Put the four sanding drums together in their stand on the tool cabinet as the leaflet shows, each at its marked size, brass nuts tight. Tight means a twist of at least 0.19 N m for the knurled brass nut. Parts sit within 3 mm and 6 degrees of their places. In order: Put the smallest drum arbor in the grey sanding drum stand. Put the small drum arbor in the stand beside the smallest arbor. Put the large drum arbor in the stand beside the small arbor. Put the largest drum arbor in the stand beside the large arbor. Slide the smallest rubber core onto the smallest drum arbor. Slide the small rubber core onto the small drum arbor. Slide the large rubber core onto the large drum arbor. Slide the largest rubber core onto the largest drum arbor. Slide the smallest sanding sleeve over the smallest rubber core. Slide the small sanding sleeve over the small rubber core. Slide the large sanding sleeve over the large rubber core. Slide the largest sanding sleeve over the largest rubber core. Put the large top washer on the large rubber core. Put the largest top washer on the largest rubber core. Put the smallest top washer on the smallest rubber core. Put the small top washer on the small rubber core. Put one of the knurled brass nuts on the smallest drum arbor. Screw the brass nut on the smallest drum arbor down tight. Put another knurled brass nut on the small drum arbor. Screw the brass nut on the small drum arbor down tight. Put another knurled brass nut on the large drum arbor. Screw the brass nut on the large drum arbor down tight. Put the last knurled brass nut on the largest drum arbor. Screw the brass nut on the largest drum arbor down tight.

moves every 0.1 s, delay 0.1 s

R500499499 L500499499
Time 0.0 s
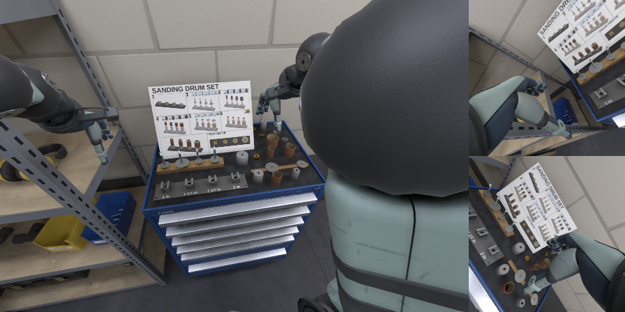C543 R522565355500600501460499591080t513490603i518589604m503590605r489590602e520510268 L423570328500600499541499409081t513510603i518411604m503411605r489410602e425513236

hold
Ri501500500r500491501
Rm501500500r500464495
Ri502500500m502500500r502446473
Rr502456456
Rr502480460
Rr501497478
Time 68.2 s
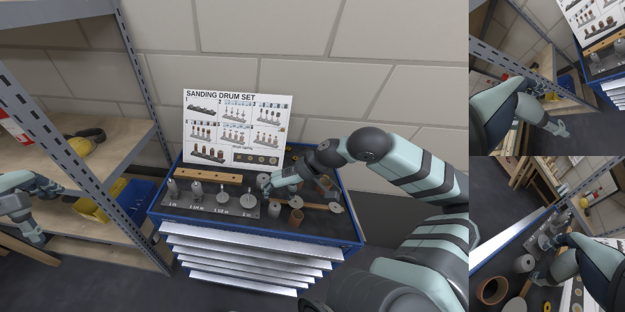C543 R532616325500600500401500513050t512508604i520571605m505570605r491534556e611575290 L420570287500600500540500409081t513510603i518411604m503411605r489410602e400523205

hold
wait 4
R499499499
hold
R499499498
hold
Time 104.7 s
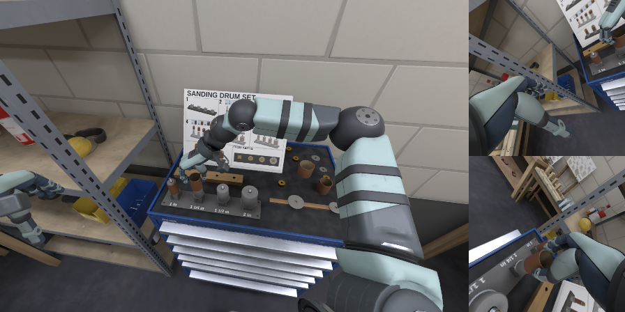C543 R468608335499600499400499496029t511516605i520557605m505557605r492536547e559551321 L420571286500600500540500409081t513510603i518411604m503411605r489410602e401523204

R501520499
R501516499
R501512499
hold
R501502499
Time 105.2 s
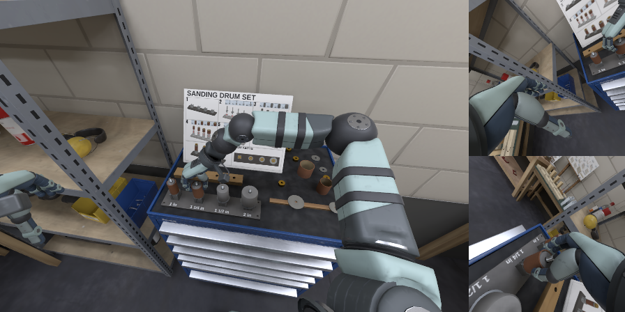C544 R468616335499600499400499496029t512516605i520557605m505557605r492536547e559555323 L420571286500600500540500409081t513510603i518411604m503411605r489410602e401523204

hold
hold
R501499499t500510499i500496499m500494498
Rt500503500i500499500m500498500
R501499499t500499500i500501500m500501500
hold
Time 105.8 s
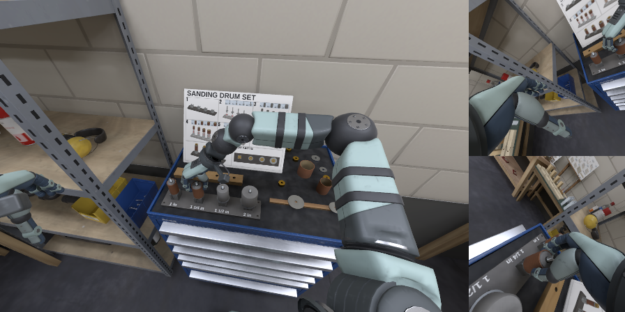C543 R468616335499600499400499496029t512515605i520557605m505557606r492536547e559555323 L420571286500600500540500409081t513510603i518411604m503411605r489410602e401523204

Ri500501500m500501500
R501497499t500499500i500501500
R501490499t500497500i500503500m500503500
R502482499t500494499i500508499m500509499r500499502
R506474499t500492500i500510500m500512499r500498505
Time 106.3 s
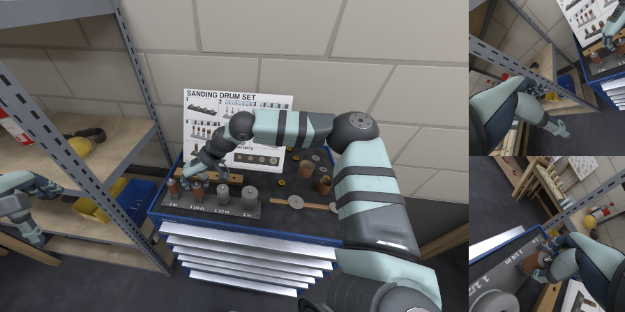C544 R469612335499600499400499496038t512511605i520562605m505562606r492536547e560553322 L420571286500600500540500409081t513510603i518411604m503411605r489410602e401523204

R512470500500499500500t500492500i500511500m500511500r500498506
R527473502500498500500t501496500i500507500r500498505e520493492
R541479504500498500500t501500500m501503500r500500504e532498490
R549487504500498500500r500500503e537502488
R552493504500498499500t500501500
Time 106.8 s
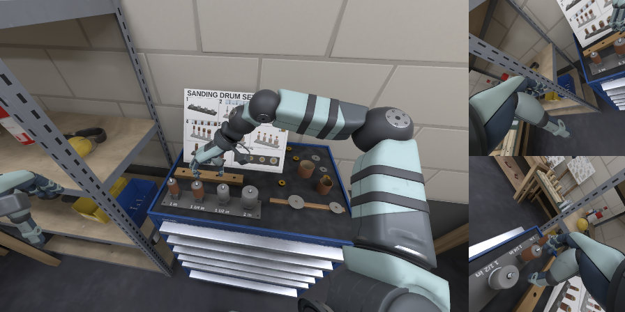C543 R485600337499600499400499494055t513506605i520573605m505573605r492534554e574550317 L420571286500600500540500409081t513510603i518411604m503411605r489410602e401523204

R552498505500498499500
R551500505500498500500
R550502504500497500500
R550503504
R551504505500498499500
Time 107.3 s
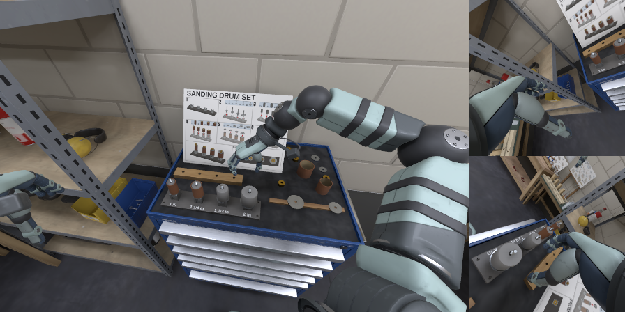C543 R510600340499600500401499490054t513506605i520573605m506573605r492534555e589554310 L420571286500600500540500409081t513510603i518411604m503411605r489410602e401523204

R551505505500497499500
R550506504
R549506504500498499500
R549507504500497499500e511502488
R549509504500497500500e509497488
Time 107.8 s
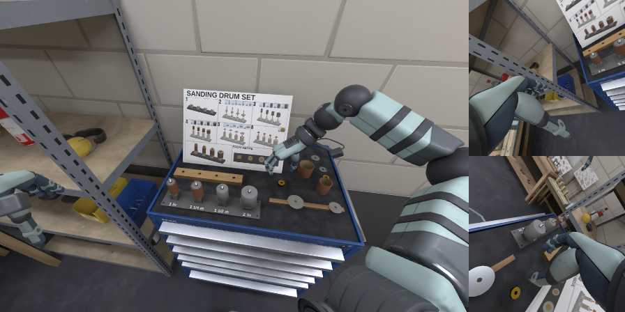C543 R541604344499600499401499485054t513506605i520573605m506573605r492534555e602559300 L420570286500600500540500409081t513510603i518411604m503411605r489410602e400523204

R549510505501498500500e506495490
R549511505501498499500e502490493
R547512504500498499500e498486496
R546513504500498499500e495484499
R541514504e492484502
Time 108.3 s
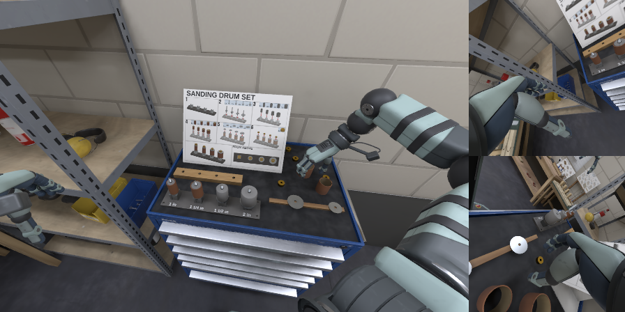C543 R568611348499600500402499481054t513506605i520573605m506573605r492534555e603555296 L420570286500600500540500409081t513510603i518411604m503411605r489410602e400523204

R534513503e491486504
R524513501501499499500e493492504
R515513500e496496503
R507507499e497498503
R502501498500500499500
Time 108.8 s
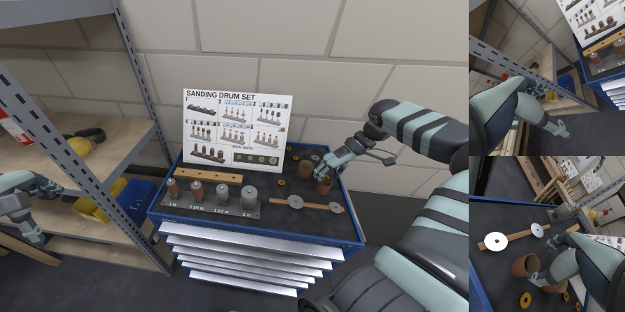C543 R580618349499600500402499480054t513506605i520573605m506573605r492534555e601551296 L420570286500600500540500409081t513510603i518411604m503411605r489410602e400523204

hold
R499499499
hold
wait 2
R499499498
hold
